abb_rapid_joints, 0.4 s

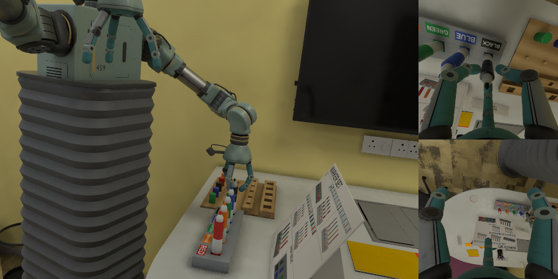R joints 112 52 -80 120 -114 135 113, 377 -242 516, 0 0 -100, 0 100 0, 142, tips 0 -82 147, 71 41 147, -71 41 147. L joints 45 41 -62 103 -160 113 170, 452 228 127, 0 0 -100, -90 43 0, 32, tips 0 24 147, 21 -12 146, -21 -12 147. Torso joints 490. Base. Camera 957 -818 534, -50 84 -21, 85 52 9
T_ROB_R: MoveAbsJ [112.3,51.8,-80.0,119.6,-113.9,134.9,112.5], vmax, fine, tool0;
T_ROB_R: g_MoveTo 142.1;
T_ROB_R: Set_thumb [0.0,-81.8,146.7];
T_ROB_R: Set_index [70.7,40.8,146.7];
T_ROB_R: Set_middle [-70.7,40.8,146.7];
T_ROB_L: MoveAbsJ [45.2,40.6,-61.8,102.5,-159.7,113.3,169.9], vmax, fine, tool0;
T_ROB_L: g_MoveTo 32.4;
T_ROB_L: Set_thumb [0.0,24.2,146.6];
T_ROB_L: Set_index [20.9,-12.0,146.4];
T_ROB_L: Set_middle [-21.0,-12.4,146.8];
Set_torso [490.2];
Set_base [0.0,0.0,0.0];

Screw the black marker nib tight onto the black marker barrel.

T_ROB_L: MoveAbsJ [45.5,40.7,-62.3,102.6,-159.3,113.0,168.4], vmax, fine, tool0;
T_ROB_L: g_MoveTo 22.4;
T_ROB_L: Set_thumb [0.0,19.7,146.6];
T_ROB_L: Set_index [17.4,-10.0,146.4];
T_ROB_L: Set_middle [-16.5,-9.4,146.8];
Set_base [-0.2,0.1,0.0];
